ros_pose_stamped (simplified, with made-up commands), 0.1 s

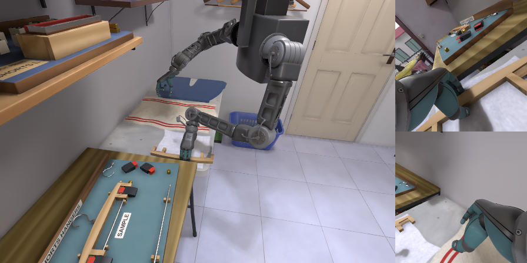R 455 -208 952, 4 34 -94, 99 -12 0, 29, tips 15 17 125, 15 77 125, 6 44 74, -10 40 66. L 401 145 759, 4 3 -100, -42 -91 -5, 38, tips 16 -20 124, 21 -73 126, 4 -73 125, -12 -74 122. Base. Camera 568 982 1500, -22 -80 -56, -97 24 4
right_pose: {position: {x: 0.4552, y: -0.2076, z: 0.9518}, orientation: {x: -0.737, y: -0.653, z: -0.129, w: 0.114}}
right_gripper: {position: 0.0290}
right_thumb: {thumb_x: 0.0147, thumb_y: 0.0165, thumb_z: 0.1246}
right_index: {index_x: 0.0147, index_y: 0.0772, index_z: 0.1253}
right_middle: {middle_x: 0.0064, middle_y: 0.0438, middle_z: 0.0741}
right_ring: {ring_x: -0.0101, ring_y: 0.0405, ring_z: 0.0661}
left_pose: {position: {x: 0.4014, y: 0.1445, z: 0.7592}, orientation: {x: -0.977, y: 0.213, z: -0.016, w: 0.021}}
left_gripper: {position: 0.0383}
left_thumb: {thumb_x: 0.0156, thumb_y: -0.0201, thumb_z: 0.1244}
left_index: {index_x: 0.0210, index_y: -0.0735, index_z: 0.1259}
left_middle: {middle_x: 0.0037, middle_y: -0.0734, middle_z: 0.1251}
left_ring: {ring_x: -0.0124, ring_y: -0.0739, ring_z: 0.1219}
base: {forward: 0.0000, left: 0.0000, turn_left: 0.000}

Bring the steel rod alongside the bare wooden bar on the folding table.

right_gripper: {position: 0.0291}
right_thumb: {thumb_x: 0.0146, thumb_y: 0.0162, thumb_z: 0.1248}
right_index: {index_x: 0.0149, index_y: 0.0777, index_z: 0.1259}
right_middle: {middle_x: 0.0063, middle_y: 0.0439, middle_z: 0.0741}
right_ring: {ring_x: -0.0101, ring_y: 0.0407, ring_z: 0.0661}
left_pose: {position: {x: 0.4013, y: 0.1445, z: 0.7648}, orientation: {x: -0.977, y: 0.211, z: -0.014, w: 0.022}}
left_gripper: {position: 0.0381}
left_thumb: {thumb_x: 0.0155, thumb_y: -0.0203, thumb_z: 0.1244}
left_index: {index_x: 0.0209, index_y: -0.0733, index_z: 0.1258}
left_middle: {middle_x: 0.0038, middle_y: -0.0737, middle_z: 0.1251}
left_ring: {ring_x: -0.0123, ring_y: -0.0740, ring_z: 0.1218}
